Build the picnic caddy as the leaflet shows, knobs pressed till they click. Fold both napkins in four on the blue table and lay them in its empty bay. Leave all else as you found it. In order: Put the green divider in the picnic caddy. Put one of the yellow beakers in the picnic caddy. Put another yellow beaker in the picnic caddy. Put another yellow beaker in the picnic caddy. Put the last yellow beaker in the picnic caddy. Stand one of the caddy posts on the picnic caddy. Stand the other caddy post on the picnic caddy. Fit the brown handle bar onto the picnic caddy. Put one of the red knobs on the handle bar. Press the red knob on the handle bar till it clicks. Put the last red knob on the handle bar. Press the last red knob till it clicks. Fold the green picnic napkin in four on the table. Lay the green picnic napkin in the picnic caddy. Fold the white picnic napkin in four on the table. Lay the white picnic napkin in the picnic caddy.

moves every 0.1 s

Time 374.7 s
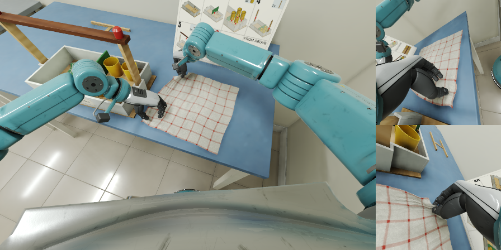C561 R493611373501600499452501588000t515542623i521554625m504553624e563561309 L468611322500600500405500470039t515480625i521428626m504426626e389569273

Rt502512496 L496501503500497500500
Ri500490496 L496502504500497500500
L496502504500497500500
Rt502513495i499490496 L497502503
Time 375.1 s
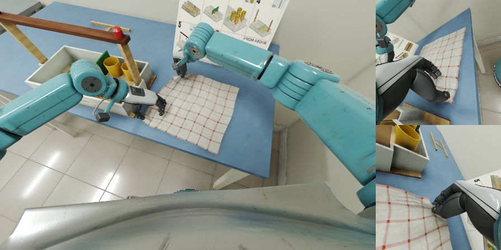C561 R493611373501600499452501588000t516542623i522554625m504553624e563561309 L466611323500600500406500466050t515486624i521421625m504421625e388569272

L497502503500498500500
Rm501497499 L497502503500497500500
L496503503
L497504502
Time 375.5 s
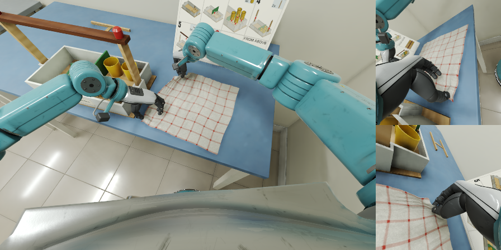C561 R493611373501600499452501588000t515542623i521554625m504553625e563561309 L465613324500600500407500463051t515486624i521421625m504421625e388569271

L498506501
L499506501
L499506501
L499505500500499500500
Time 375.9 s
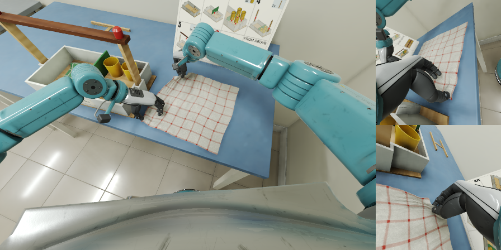C561 R493611373501600499452501588000t515542623i521554625m504553625e563561309 L464615325500600500407500463051t515486624i521421625m504421625e388570271

L499504500
hold
L500501500
hold
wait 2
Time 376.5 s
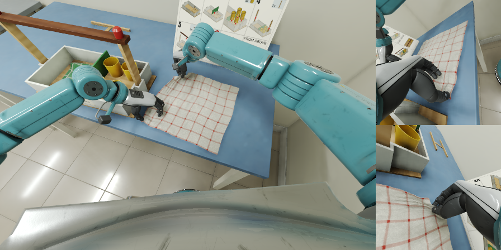C561 R493611373501600499452501588000t515542623i521554625m504553625e563561309 L464616325500600500407500462051t515486624i521421625m504421625e388570270

L500503500
L500508500
L500509500
L500506500
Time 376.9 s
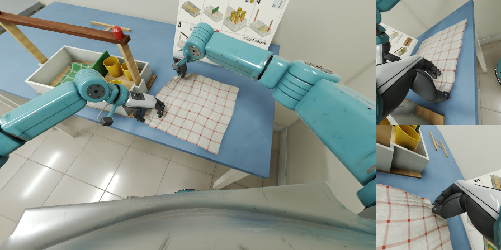C561 R493611373501600499452501588000t515542623i521554625m504553625e563561309 L464619325500600500407500462050t515486624i521421625m504421625e388571270

L500504500
L500504500
Lt501499500
Lm500500501
Lt501498501
hold
L500504500500500501500t500496500i500502500
